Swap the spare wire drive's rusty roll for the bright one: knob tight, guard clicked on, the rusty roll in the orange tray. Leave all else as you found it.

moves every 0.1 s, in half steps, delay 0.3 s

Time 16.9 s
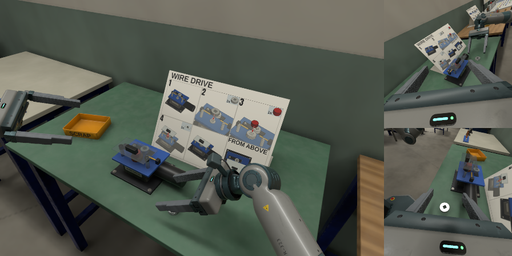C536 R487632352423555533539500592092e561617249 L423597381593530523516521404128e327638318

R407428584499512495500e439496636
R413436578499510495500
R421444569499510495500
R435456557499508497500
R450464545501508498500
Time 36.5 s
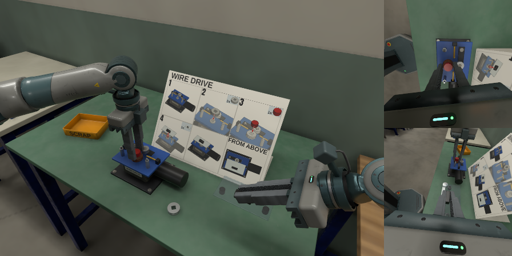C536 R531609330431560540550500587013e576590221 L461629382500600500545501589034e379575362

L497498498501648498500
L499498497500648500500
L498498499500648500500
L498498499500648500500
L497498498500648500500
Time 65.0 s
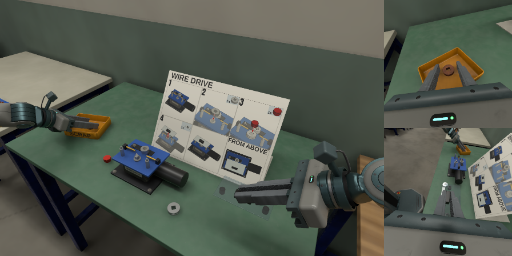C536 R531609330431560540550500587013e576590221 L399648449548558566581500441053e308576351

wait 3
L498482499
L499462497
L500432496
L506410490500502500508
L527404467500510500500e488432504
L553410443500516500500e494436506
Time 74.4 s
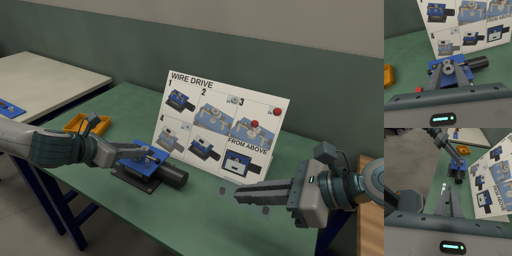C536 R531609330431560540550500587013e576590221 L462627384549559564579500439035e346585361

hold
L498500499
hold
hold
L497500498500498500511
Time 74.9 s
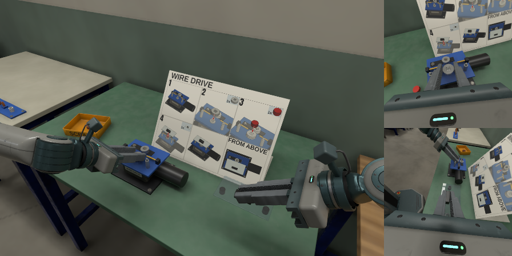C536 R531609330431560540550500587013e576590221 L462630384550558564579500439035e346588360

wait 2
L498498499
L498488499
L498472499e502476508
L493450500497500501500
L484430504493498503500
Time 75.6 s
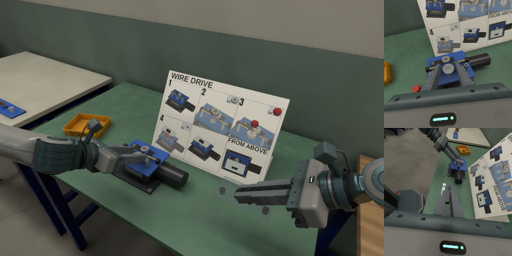C536 R531609330430560540550500587013e576590221 L462630384549558565580500439046e346589360

L465432512483496509509
L444450520473492514500
L425474527464490521500e468422511
L416492531461488523500e465428507
L413498532458488524500
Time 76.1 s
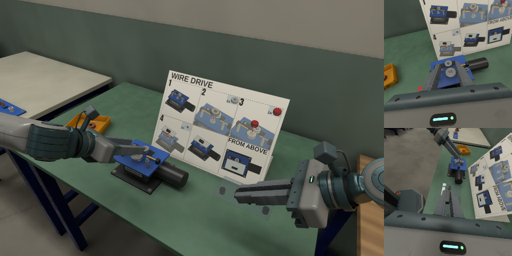C536 R531609330430560540550500587013e576590221 L460621385548561563580500440052e345581362

L413504532458488524500
L417514529458488524500
L423528526458488524500
L435548522458488524500
L450566517458488524500
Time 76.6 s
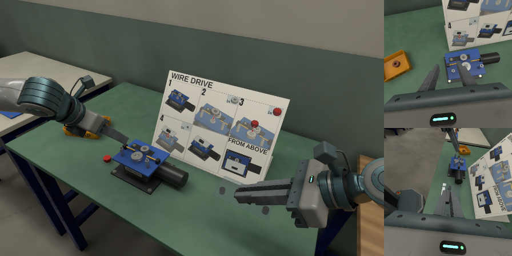C536 R531609330431560540550500587013e576590221 L444619392532582547585497447055e338567363

L465578512458488524500
L472584509458488524500
L477578507462488521500
L481568505467490520500
L485550502477492514500
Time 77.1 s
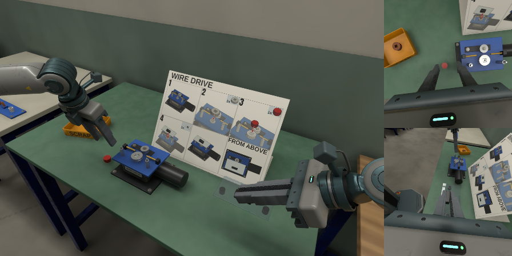C536 R531609330431560540550500587013e576590221 L432629397514597522589497455055e340566364

L491528499488496509500
L494510499
hold
hold
L498510499500500500486
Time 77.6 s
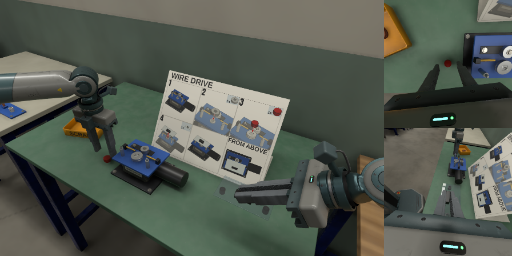C536 R531609330431560540550500587013e576590221 L429643398500600500592500461055e350571364

L498522499
L498534499
L498538499
L498534499
L498526499
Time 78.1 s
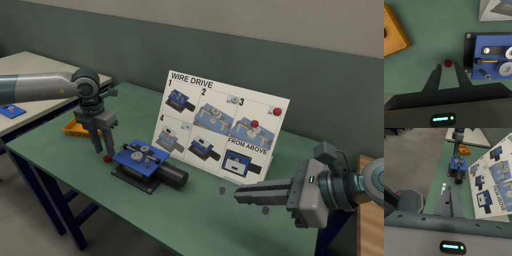C536 R531609330430560540550500587013e576590221 L429644398500600500592500461041e351572364

hold
L498506496
hold
L498500496500500500460
L498498499500500500460
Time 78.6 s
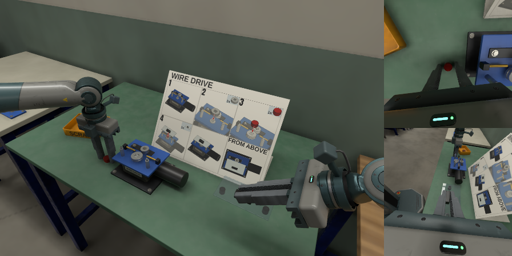C536 R531609330431560540550500587013e576590221 L429651398500600500592500462041e351575364

L498498499500500500473
hold
hold
hold
L499482497500498500500
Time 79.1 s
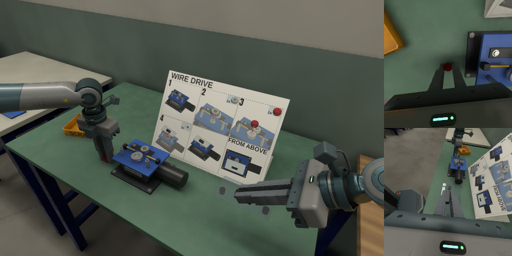C536 R531609330430560540550500587013e576590221 L429651398500600500592500461023e351575364

L502462497500496500500
L510434492501488498500
L516412489500478500500
L528392484500470500500
L537382481500464500500
L555386470500462500500
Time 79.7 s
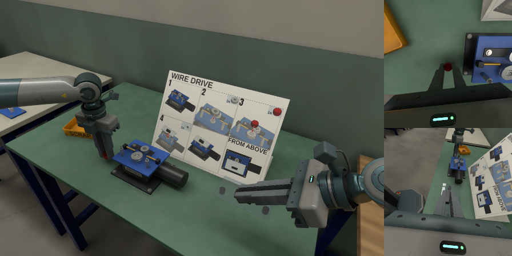C536 R531609330430560540550500587013e576590221 L430645397500600500594500465023e351573364

L572402462500462500500
L590436451500462500500
L601466449500464500500
L598490449500466500500
L588504455500472500500
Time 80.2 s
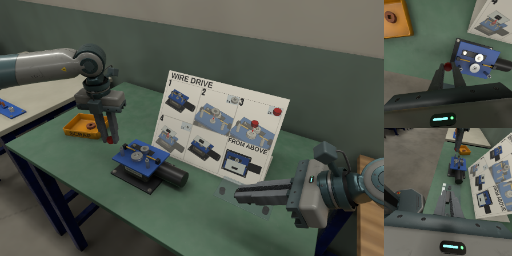C536 R531609330431560540550500587013e576590221 L440623392500600500599500489023e358562366

L565514466500478500500
L543522475501486498500
L522518487
hold
hold
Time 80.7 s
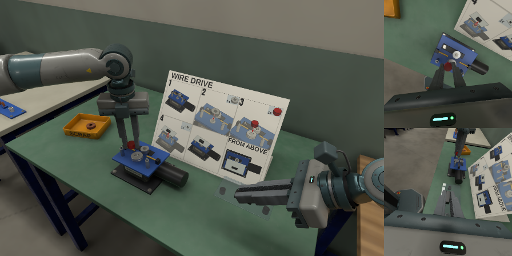C536 R531609330430560540550500587013e576590221 L459623383499600500599501511023e375561364

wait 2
L498506496
L498514496
L497520498
L498518499498498499500
L498514499
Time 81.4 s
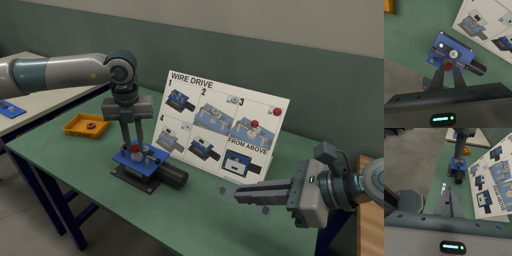C536 R531609330430560540550500587013e576590221 L461625382500600501599500513023e377562364

L497510498
hold
hold
L497500498500546500500
L497502498500592500500
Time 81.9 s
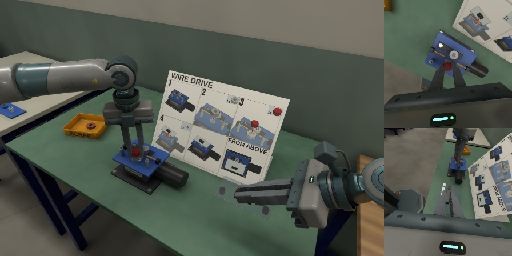C536 R531609330431560540550500587013e576590221 L461629382500600500599500513023e377565364

L497502498500628500500
L497500498500640500500
L497502498500644500500
L497502498500646500500
L497502498500646500500
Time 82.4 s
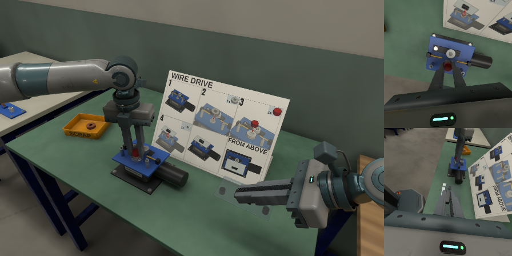C536 R531609330431560540550500587013e576590221 L461629382500600500597500476023e377564364

L497502498500646500500
L497502498500646500500
L497500498500646500500
L497500498500646500500
L497500498500644500500
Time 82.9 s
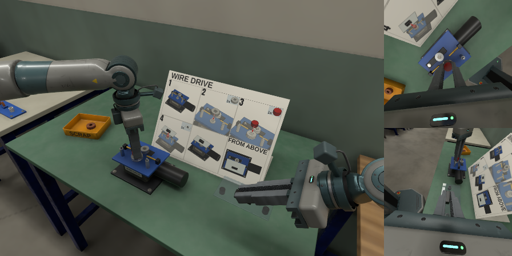C536 R531609330430560540550500587013e576590221 L461629382500600500531500405023e377562364

L497500498500644500500
L497500498500644500500
L497500498500646500500
L497500498500646500500
L497500498500644500500
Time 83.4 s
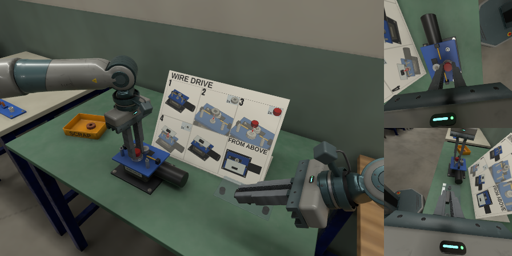C536 R531609330430560540550500587013e576590221 L461629382500600500435500424023e377560364

L497500498500644500500
L497500498500644500500
L497498498500644500500
L497498498500644500500
L497498498500638500500
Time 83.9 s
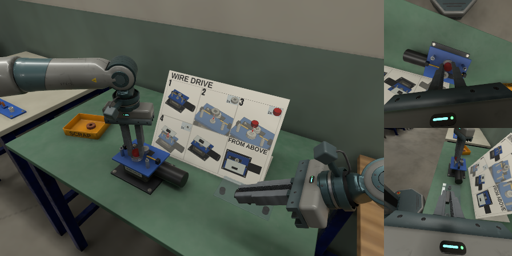C536 R531609330430560540550500587013e576590221 L461629382500600500401500516023e377559364

L497498498500600500500
L497498498502556501500
hold
hold
hold
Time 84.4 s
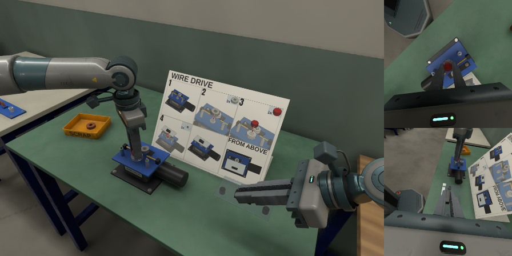C536 R531609330430560540550500587013e576590221 L461629382500600500456500590023e377559364

L497498498500500500500
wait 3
L497498498500454500511
L497498498500408500500
L497498498500370500500
L499498497500358500500
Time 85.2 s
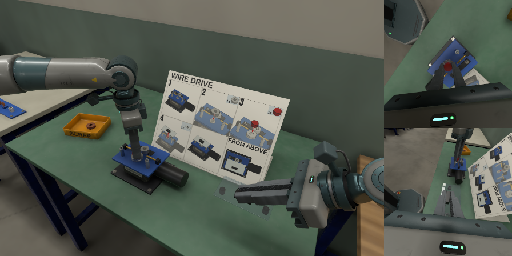C536 R531609330430560540550500587013e576590221 L461629382500600500465500594023e377558364

L499498497500354500500
L499498497500354500500
L498498499500352500500
L497498498500354500500
L497498498500352500500
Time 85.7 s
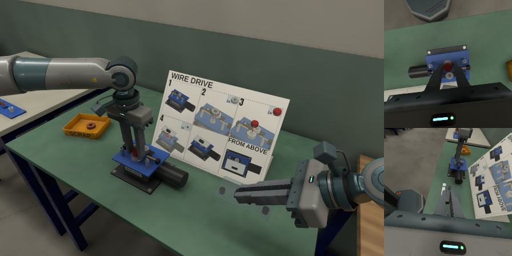C536 R531609330430560540550500587013e576590221 L461629382500600500409500540034e377559364

L497498498500354500500
L498498499500354500500
L498498499500354500500
L498498499501354498500
L497498498501352498500
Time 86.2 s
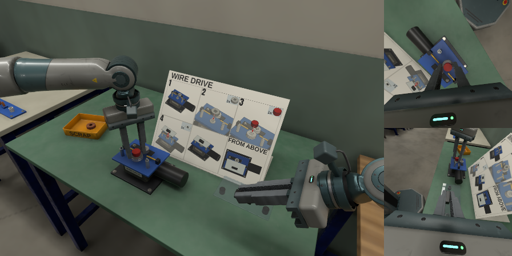C536 R531609330430560540550500587013e576590221 L461629382500600500419500442034e377560364

L497498498500352500500
L497498498500352500500
L498498499500354500500
L499498497500354500500
L498498499500354500500
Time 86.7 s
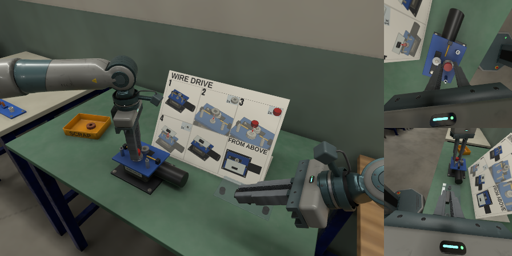C536 R531609330430560540550500587013e576590221 L461629382500600500509500400034e377561364

L497498498500354500500
L497498498500354500500
L497498498500354500500
L498498496500354500500
L497498498500352500500
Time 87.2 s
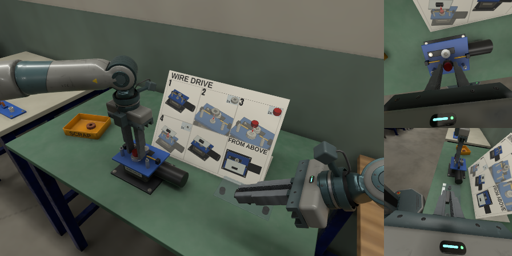C536 R531609330430560540550500587013e576590221 L461629383500600500590500456034e377562364

L497498498500352500500
L498498499500352500500
L498498499500354500500e511518497
L499498497500362500500
L498498496500400500500
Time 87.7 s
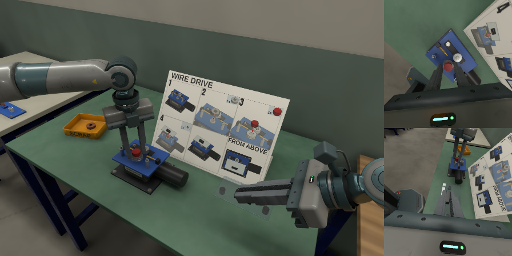C536 R531609330430560540550500587013e576590221 L460629382500600500583500555034e377564364

L497498498500444500500
L497498498
L498498499500496500465
hold
hold
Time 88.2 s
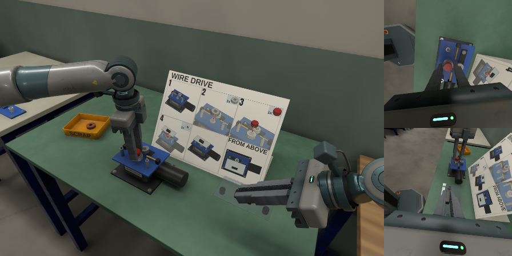C536 R531609330430560540550500587013e576590221 L461629382500600500515500599034e377566363

L499498497500500500500
L499498497500508500500
L499498497500546500500
L499498497500590500500
L498498496500626500500
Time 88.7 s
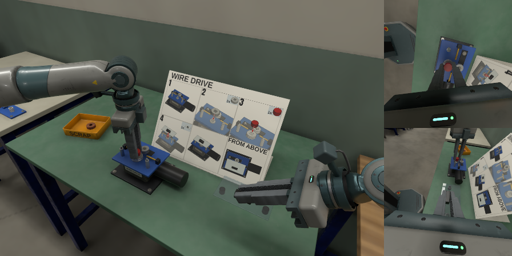C536 R531609330431560540550500587013e576590221 L460629382500600500513500599024e377566363

L498498496500642500500
L498498496500646500500
L498498496500648500500
L498498496500648500500
L498498496500648500500
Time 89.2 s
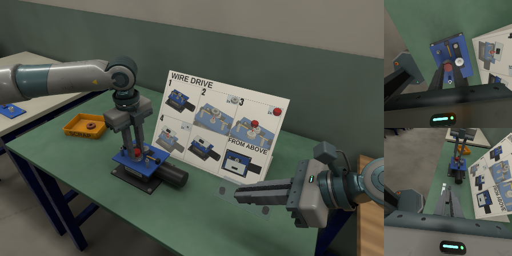C536 R531609330430560540550500587013e576590221 L461629383500600500573500569024e377565364

L498498496500648500500
L498498496500648500500
L498498496500648500500
L498498496500648500500
L498498496500648500500
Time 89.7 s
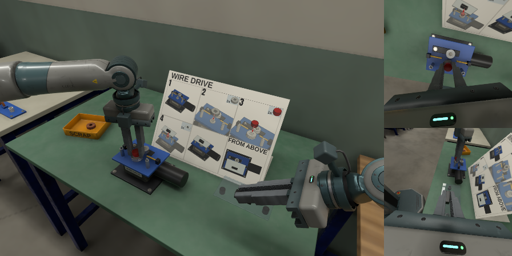C536 R531609330431560540550500587013e576590221 L461629383500600500596500473024e377563364

L497498498500648500500
L497498498500648500500
L497498498500648500500
L497498498500648500500
L497498498500648500500
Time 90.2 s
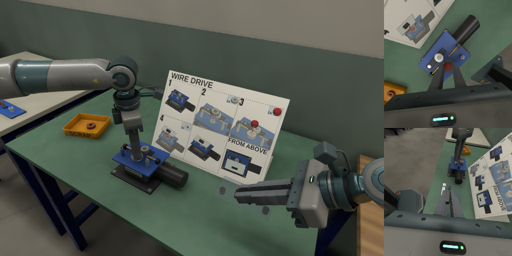C536 R531609330430560540550500587013e576590221 L461629383500600500525500403024e377561364

L497498498500648500500
L497498498500646500500
L497498498500646500500
L497498498500646500500
L497498498500646500500
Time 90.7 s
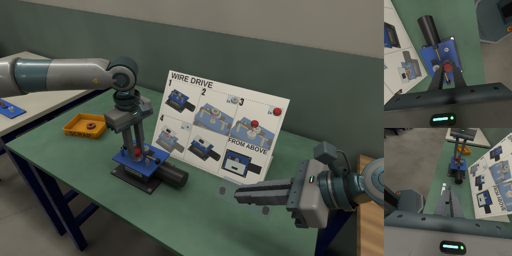C536 R531609330430560540550500587013e576590221 L461629382500600500429500429024e377560364

L497498498500648500500
L497498498500648500500
L498498499500648500500
L498498499500646500500
L498498499500638500500
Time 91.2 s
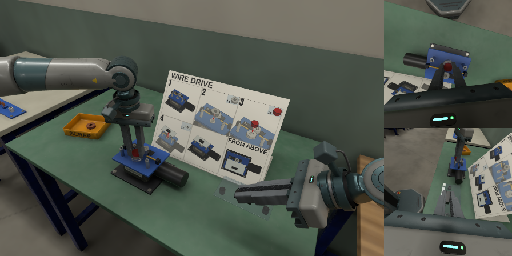C536 R531609330431560540550500587013e576590221 L461629382500600500403500524024e377559364

L498498499500600500500
L498498499500556500500
hold
hold
hold
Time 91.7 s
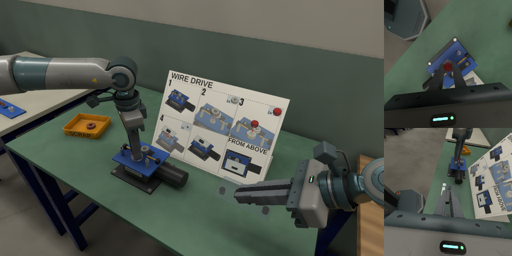C536 R531609330431560540550500587013e576590221 L461629382500600500460500592024e377558364

hold
L498498499500454500510
L498498499500408500500
L497498498500370500500
L497498498500358500500
L497498498500356500500
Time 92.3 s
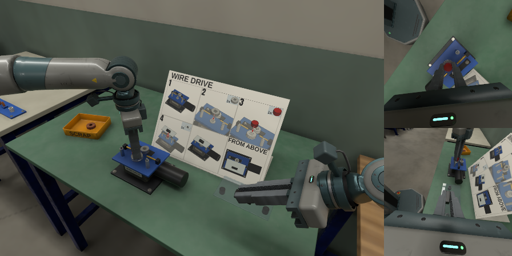C536 R531609330431560540550500587013e576590221 L461629382500600500461500592035e377558364

L497498498500354500500
L499498497501354498500
L499498497501352498500
L497498498501354498500
L497498498500354500500
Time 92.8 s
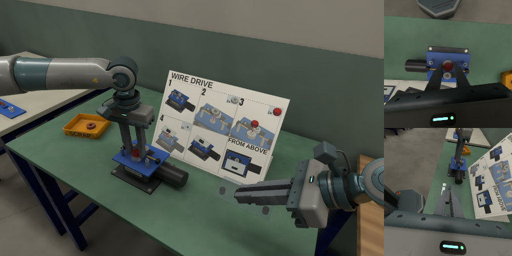C536 R531609330431560540550500587013e576590221 L461629382499600500402500521034e377559364

L497498498500354500500
L499498497500354500500
L499498497500354500500
L497498498501354498500
L497498498501352498500
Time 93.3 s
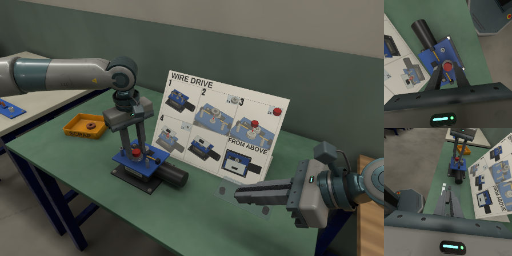C536 R531609330431560540550500587013e576590221 L461629382500600500432500427034e377560364

L497498498501352498500
L497498498500352500500
L498498499500354500500
L498498499500354500500
L498498499500354500500
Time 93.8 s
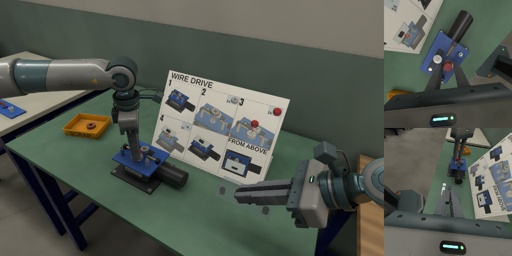C536 R531609330430560540550500587013e576590221 L461629382500600500528500404034e377561364

L497498498500354500500
L497498498500354500500e504514498
L497498498500354500500
L497498498500354500500
L498498499500354500500
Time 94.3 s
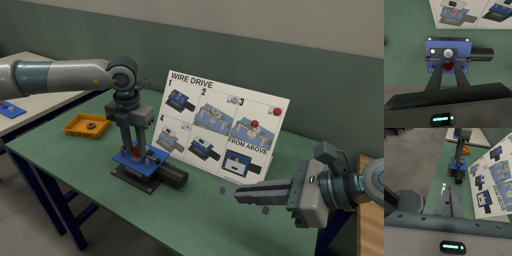C536 R531609330430560540550500587013e576590221 L461629382500600500597500475034e377562364

L498498499502354501500
L498498499500352500500
L498498496500360500500
L497498498500398500500
hold
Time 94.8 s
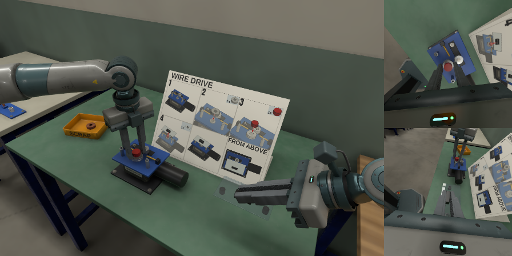C536 R531609330431560540550500587013e576590221 L461629383500600500571500570034e377564364

hold
L499498497500496500465
hold
hold
hold
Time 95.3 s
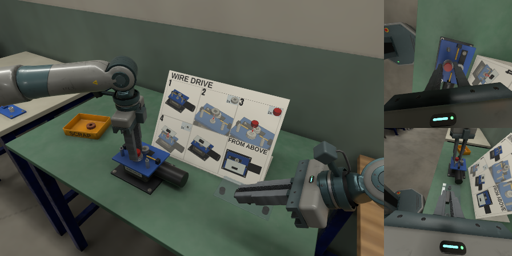C536 R531609330430560540550500587013e576590221 L460629382500600500514500599034e377566363

L499498497500508500500
L498498499500546500500
L498498499500590500500
L497498498500626500500
L498498496500640500500
L498498496500646500500
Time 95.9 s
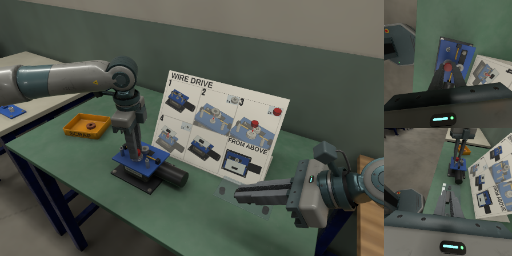C536 R531609330431560540550500587013e576590221 L461629382500600500519500598024e378566363

L498498496500646500500
L498498496500648500500
L498498496500646500500
L498498496500648500500
L498498496500646500500
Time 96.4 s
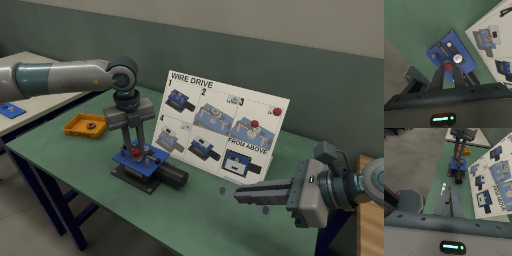C536 R531609330430560540550500587013e576590221 L461629383500600500591500542024e377563364

L498498496500648500500
L498498496500646500500
L498498496500648500500
L497498498500646500500
L497498498500648500500
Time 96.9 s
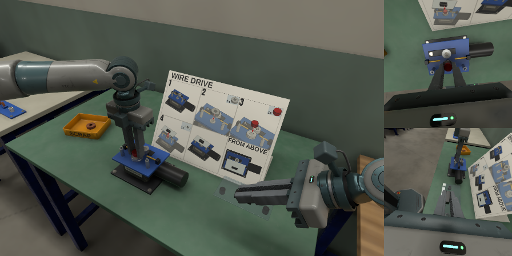C536 R531609330430560540550500587013e576590221 L461629383500600500583500444024e377562364

L497498498500646500500
L497498498500646500500
L497498498500646500500
L497498498500648500500
L497498498500648500500
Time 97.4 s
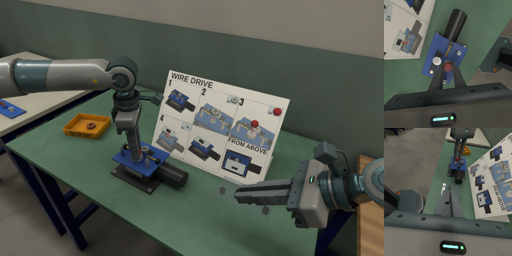C536 R531609330430560540550500587013e576590221 L461629382500600500493500400024e377560364

L497498498500648500500
L497498498500646500500
L497498498500646500500
L497498498500646500500
L497498498500646500500
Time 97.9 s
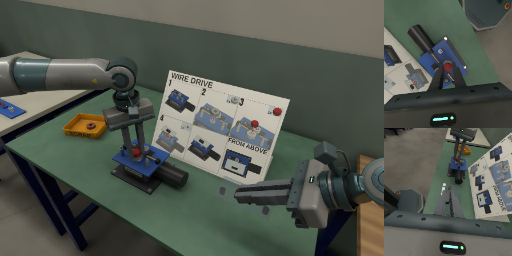C536 R531609330430560540550500587013e576590221 L461629382500600500411500455024e377559364

L497498498500648500500
L498498499500648500500
L498498499500640500500
L498498499500600500500
L498498499500556500500
